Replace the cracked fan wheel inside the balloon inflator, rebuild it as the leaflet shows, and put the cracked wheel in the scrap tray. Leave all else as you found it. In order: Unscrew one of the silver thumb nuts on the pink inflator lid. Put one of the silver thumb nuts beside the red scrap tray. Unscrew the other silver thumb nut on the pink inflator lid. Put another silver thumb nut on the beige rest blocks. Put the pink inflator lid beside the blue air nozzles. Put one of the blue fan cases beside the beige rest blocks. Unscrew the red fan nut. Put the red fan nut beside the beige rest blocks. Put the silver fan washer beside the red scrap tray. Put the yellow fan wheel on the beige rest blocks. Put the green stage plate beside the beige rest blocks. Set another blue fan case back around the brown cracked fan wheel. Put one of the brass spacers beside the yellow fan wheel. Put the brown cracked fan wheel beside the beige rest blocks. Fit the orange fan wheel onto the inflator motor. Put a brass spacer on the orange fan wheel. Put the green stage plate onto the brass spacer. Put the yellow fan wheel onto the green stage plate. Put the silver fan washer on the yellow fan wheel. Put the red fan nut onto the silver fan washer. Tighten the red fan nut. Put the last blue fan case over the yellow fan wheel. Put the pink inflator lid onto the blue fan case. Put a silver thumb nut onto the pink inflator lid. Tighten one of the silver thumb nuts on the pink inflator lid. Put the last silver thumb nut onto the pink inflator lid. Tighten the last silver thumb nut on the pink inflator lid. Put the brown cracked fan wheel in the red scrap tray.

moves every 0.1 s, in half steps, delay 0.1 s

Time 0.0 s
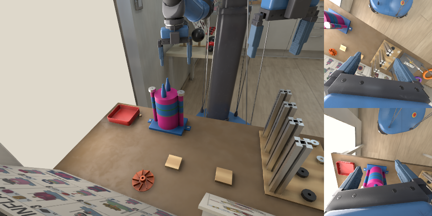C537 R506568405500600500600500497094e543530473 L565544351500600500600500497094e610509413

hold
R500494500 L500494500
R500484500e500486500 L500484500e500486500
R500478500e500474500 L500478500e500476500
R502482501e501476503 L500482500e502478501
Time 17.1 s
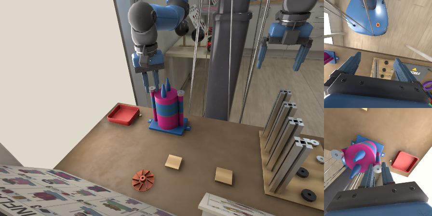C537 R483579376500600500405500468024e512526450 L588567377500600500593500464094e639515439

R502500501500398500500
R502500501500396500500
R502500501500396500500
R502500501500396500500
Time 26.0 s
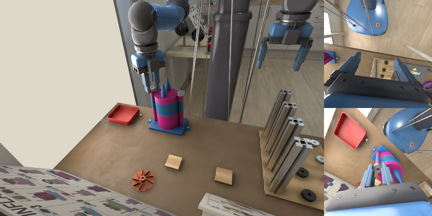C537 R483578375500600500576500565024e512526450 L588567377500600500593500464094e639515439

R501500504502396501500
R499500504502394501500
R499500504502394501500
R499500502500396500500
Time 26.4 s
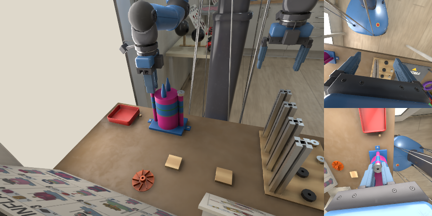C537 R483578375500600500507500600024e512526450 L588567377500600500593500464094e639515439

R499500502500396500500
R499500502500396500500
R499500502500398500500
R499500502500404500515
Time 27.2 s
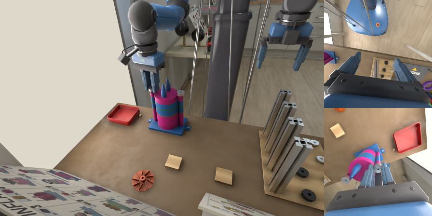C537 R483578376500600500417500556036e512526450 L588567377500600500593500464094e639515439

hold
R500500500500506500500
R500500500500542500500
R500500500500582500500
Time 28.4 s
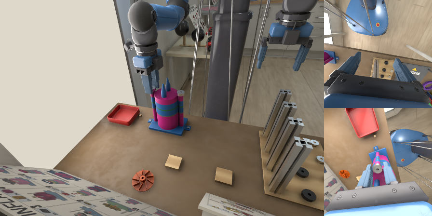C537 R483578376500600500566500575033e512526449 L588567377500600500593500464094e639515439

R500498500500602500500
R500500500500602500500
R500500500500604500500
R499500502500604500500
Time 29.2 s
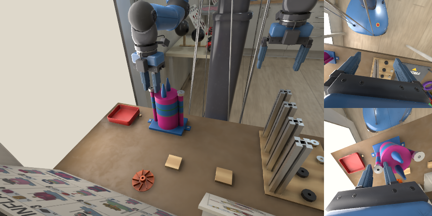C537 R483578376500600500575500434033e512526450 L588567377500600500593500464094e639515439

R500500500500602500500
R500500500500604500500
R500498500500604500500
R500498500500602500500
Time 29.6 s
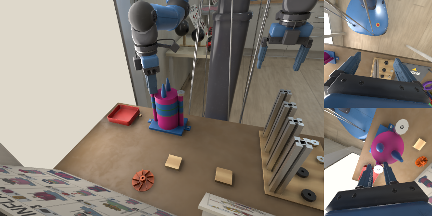C537 R483578376500600500507500400033e512526450 L588567377500600500593500464094e639515439

R500500500500602500500
R502500501500602500500
R500500500500604500500
R500500500500602500500
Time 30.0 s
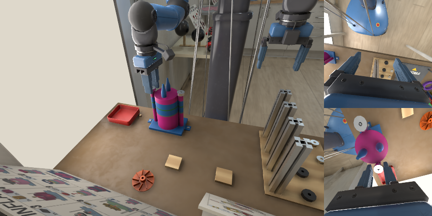C537 R483578376500600500434500425033e512526450 L588567377500600500593500464094e639515439

R500500500500602500500
R500498500500596500500
R500498500500560500500
R500500500500520500500
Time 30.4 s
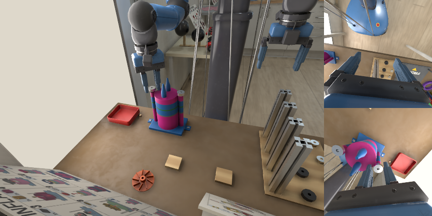C537 R483578376500600500402500479033e512526450 L588567377500600500593500464094e639515439

hold
R500500500500500500487
hold
hold
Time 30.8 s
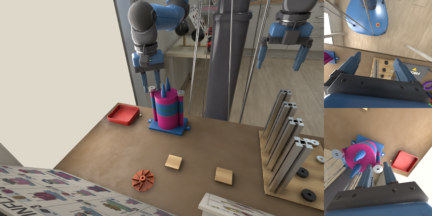C537 R483578376500600500402500481027e512526450 L588567377500600500593500464094e639515439

hold
hold
hold
R502500501500456500500
R502498501500412500500
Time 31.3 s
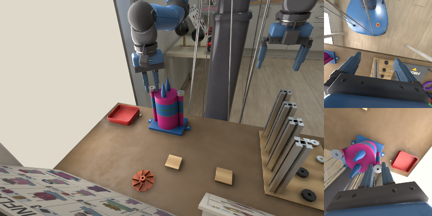C537 R483578376500600500405500468024e512526449 L588567377500600500593500464094e639515439

R502498501500398500500
R502500501500396500500
R502498501500396500500
R502498501501396498500
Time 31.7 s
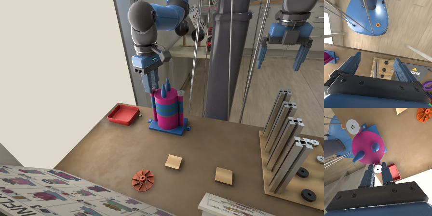C537 R483578376500600500455500411024e512526450 L588567377500600500593500464094e639515439

R504500501501396498500
R504500501500398500500
R504500501501396498500
R503500503501396498500
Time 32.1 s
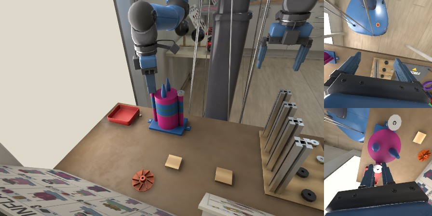C537 R483578375500600500531500405024e512526449 L588567377500600500593500464094e639515439

R503498503500396500500
R503498503500398500500
R503500503501396498500
R503500503501396498500
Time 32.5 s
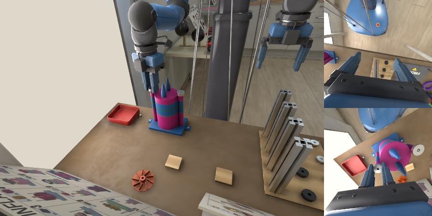C537 R483578375500600500593500464024e512526450 L588567377500600500593500464094e639515439

R503500503500398500500
R503500503502396501500
R501498504502396501500
R501498504500396500500
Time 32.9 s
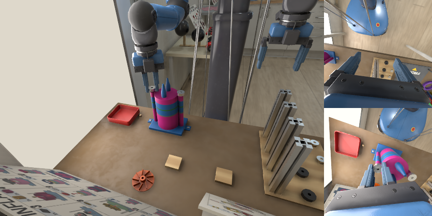C537 R483578375500600500595500532024e512526450 L588567377500600500593500464094e639515439

R501498504500396500500
R501500504502398501500
R501500504502398501500
R501498503500396500500
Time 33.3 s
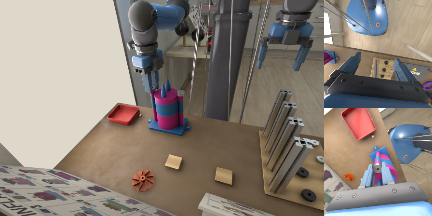C537 R483578375500600500545500589024e512526450 L588567377500600500593500464094e639515439

R499500502500396500500
R499500502500398500500
R499500502500398500500
R499500502500396500500
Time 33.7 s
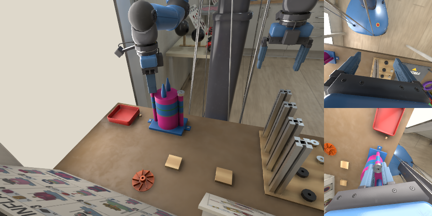C537 R483578376500600500469500595024e512526450 L588567377500600500593500464094e639515439

R499498502500396500500
R499498502500404500514
R499498502500440500509
hold
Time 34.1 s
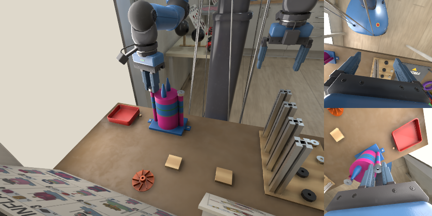C537 R483578376500600500418500557024e512526450 L588567377500600500593500464094e639515439

hold
R500500500500500500500
R500500500
R500500500500508500500
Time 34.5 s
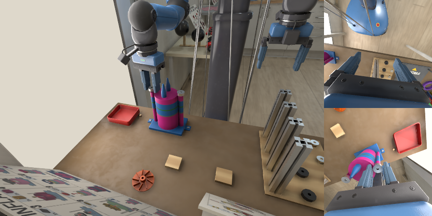C537 R483578376500600500417500555033e512526450 L588567377500600500593500464094e639515439

R500500500500544500500
R500500500500582500500
R500498500500600500500
R500498500500602500500
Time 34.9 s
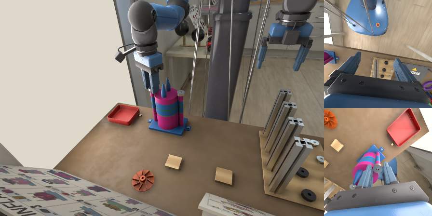C537 R483578376500600500456500590033e512526450 L588567377500600500593500464094e639515439

R500500500500602500500
R500500500502604501500
R502500501502604501500
R500500500500602500500
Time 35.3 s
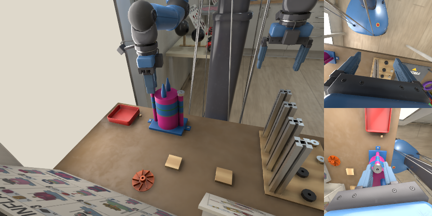C537 R483578376500600501532499595033e512526450 L588567377500600500593500464094e639515439

R500500500500602500500
R500500500500604500500
R500498500500602500500
R500498500500602500500
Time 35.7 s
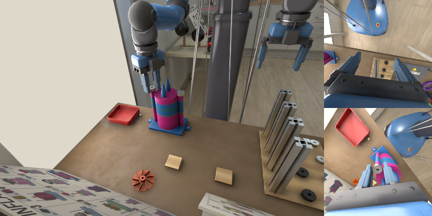C537 R483578376500600500589500545033e512526450 L588567377500600500593500464094e639515439

R500500500500604500500
R500500500500604500500
R500500500500602500500
R500500500500602500500
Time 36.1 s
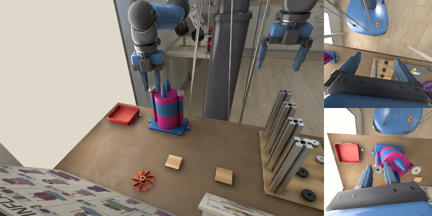C537 R483578376500600500591500459033e512526450 L588567377500600500593500464094e639515439

R500500500500602500500
R500500500500604500500
R500500500500604500500
R500498500500596500500
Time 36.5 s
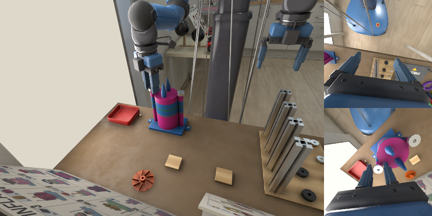C537 R483578376500600500544500410033e512526450 L588567377500600500593500464094e639515439

R500498500500558500500
R500500500500520500500
hold
R500500500500500500487
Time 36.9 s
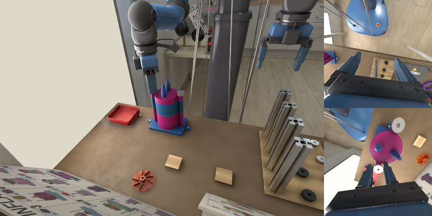C537 R483578376500600500519500402033e512526450 L588567377500600500593500464094e639515439

hold
hold
hold
hold
hold
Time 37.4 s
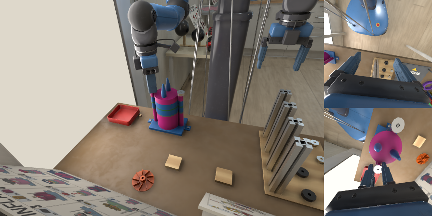C537 R483578376500600500519500402024e512526449 L588567377500600500593500464094e639515439

hold
hold
R501500503500456500500
R501498503500412500500
R501498503500398500500
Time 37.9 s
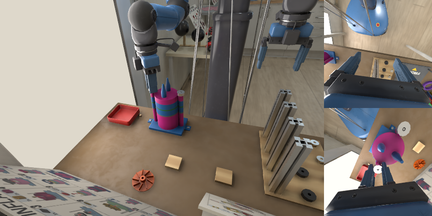C537 R483578376500600500549500413024e512526450 L588567377500600500593500464094e639515439

R501500503500396500500
R501500503500398500500
R501498503500398500500
R502500501500396500500
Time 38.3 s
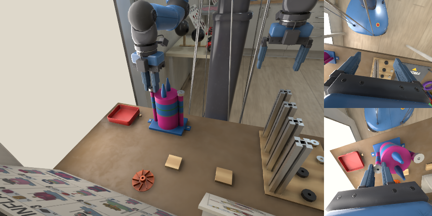C537 R483578376500600500596500474024e512526450 L588567377500600500593500464094e639515439

R502500501500396500500
R502500501500398500500
R502500501500398500500
R502498501500396500500
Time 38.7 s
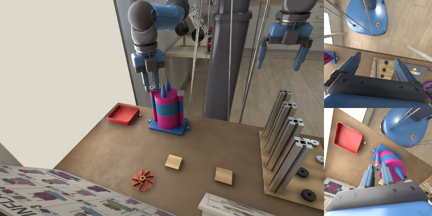C537 R483578376500600500587500549024e512526450 L588567377500600500593500464094e639515439

R502498501500396500500
R502500501500396500500
R501500503500398500500
R501500503500398500500
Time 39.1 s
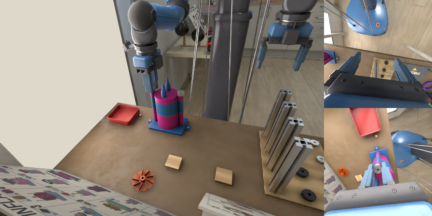C537 R483578376500600500526500596024e512526450 L588567377500600500593500464094e639515439

R501498503500396500500
R501498503500396500500
R503498503500398500500
R502498501500398500500
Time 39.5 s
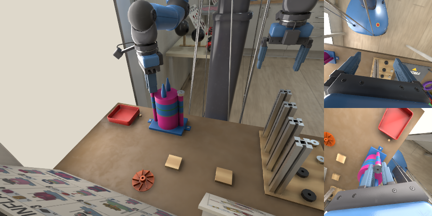C537 R483578376500600500451500587024e512526450 L588567377500600500593500464094e639515439

R501496503503404499500
R501496503503440499500
R501496503500478500500
hold
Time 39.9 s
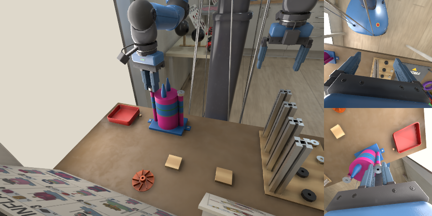C537 R483577376500600500417500555024e512526449 L588567377500600500593500464094e639515439

hold
hold
R502482501
R499470502500504500500
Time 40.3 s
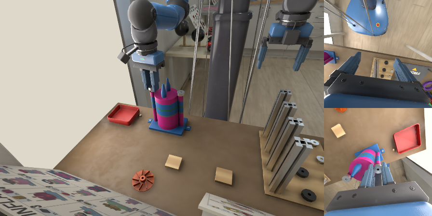C537 R483576376500600500416500555024e512526449 L588567377500600500593500464094e639515439

R488476498500514500500
R475492494500526500500
R456512487500542500500
R439528482500554500500
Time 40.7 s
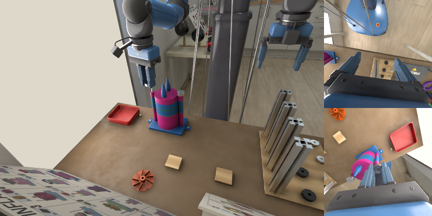C537 R477574375500600500429500570024e511527446 L588567377500600500593500464094e639515439

R425542479500558500500
R420550480501558503500
R420554480501558503500
R424554481499558502500
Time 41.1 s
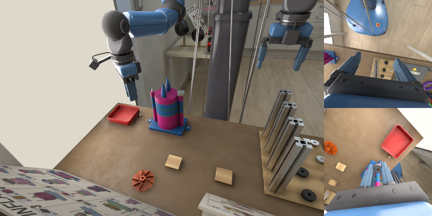C537 R461585370501600501466499594024e505526436 L588567377500600500593500464094e639515439

R426558482499558502500
R427562480499558502500
R429566480499560502500
R434568482499558502500
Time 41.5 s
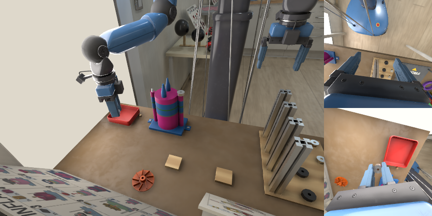C537 R445599366501600501510499599024e495524425 L588567377500600500593500464094e639515439

R449566487499546502500
R465564491499532502500
R483552494499518502500
R496538499
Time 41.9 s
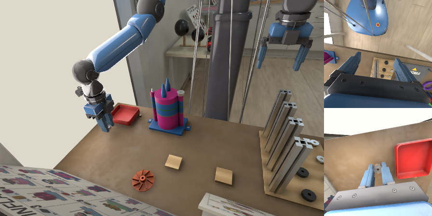C537 R436612363501600501536499593024e485519416 L588567377500600500593500464094e639515439

R500524500
R500516500499500502514
R501506498499500502510
hold
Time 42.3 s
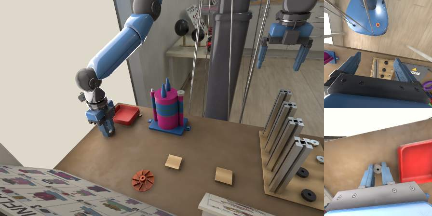C537 R436616363500600500536500593033e484518414 L588567377500600500593500464094e639515439

hold
R500500500
hold
hold
R500492500
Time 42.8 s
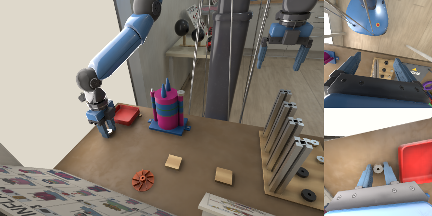C537 R436616363500600500536500593034e484518414 L588567377500600500593500464094e639515439

R500484500
R500478500
R502472501501504498500
R510462501501520498500
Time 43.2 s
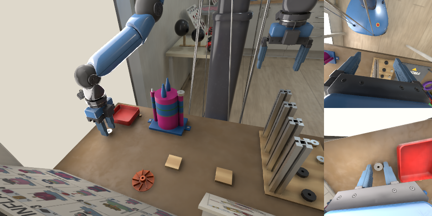C537 R436612363500600500537500593034e486520417 L588567377500600500593500464094e639515439

R518454502500542500500
R533448503500568500500
R546440503500590500500
R552440501500598500500
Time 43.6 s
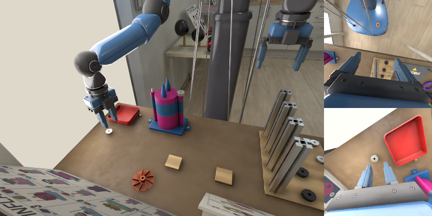C537 R443600364500600500576500565034e493523423 L588567377500600500593500464094e639515439

R556442502500600500500
R558446502501600498500
R561446501501600498500
R561448501501600498500
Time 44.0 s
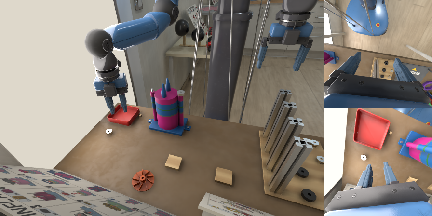C537 R456588364500600500600500496034e501525430 L588567377500600500593500464094e639515439

R563450502500600500500
R565450502500600500500
R565452502501600498500
R566454503501600498500
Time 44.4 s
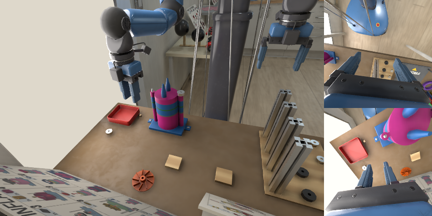C537 R469576365499600500570500428034e506526435 L588567377500600500593500464094e639515439

R567456501501600498500
R569458502501598498500
R571462502500598500500
R571468501500598500500
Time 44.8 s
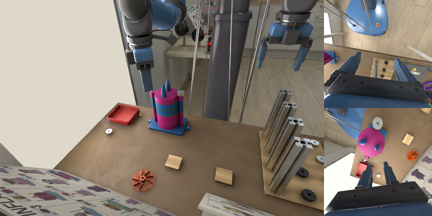C537 R484567365499600500502500400034e508527439 L588567377500600500593500464094e639515439

R571474502499596497500
R571484502499594497500
R571496502500594500500
R561514501500596500500
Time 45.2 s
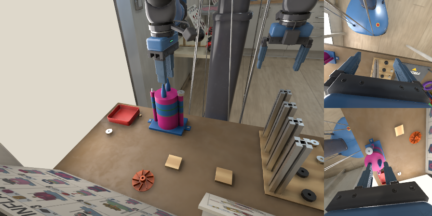C537 R500563366499600500435500424034e509527442 L588567377500600500593500464094e639515439

R546532501501596498500
R529546501501582498500
R516550501498560499500
R506546500498534499500
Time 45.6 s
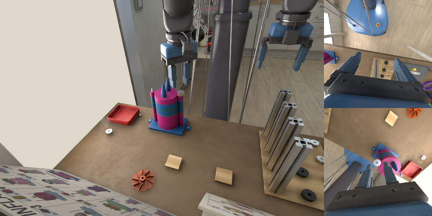C537 R507572366500600500403500475034e509527445 L588567377500600500593500464094e639515439

R502536501
R500524500501502498500
R500514500500500500484
R500506500
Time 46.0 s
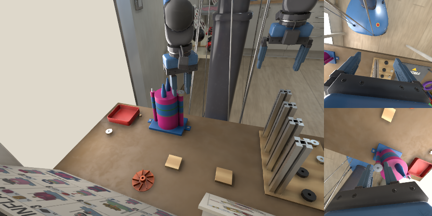C537 R507578366500600500402500480034e509527446 L588567377500600500593500464094e639515439

R502502501500500500500
R500500500
hold
hold
R500500500500454500500
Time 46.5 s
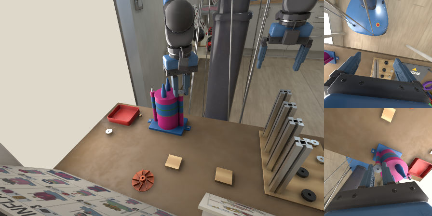C537 R507579366500600500402500480024e509527446 L588567377500600500593500464094e639515439

R500500500500406500490
R502500501500392500500
R502500501500390500500
R502500501501390498500
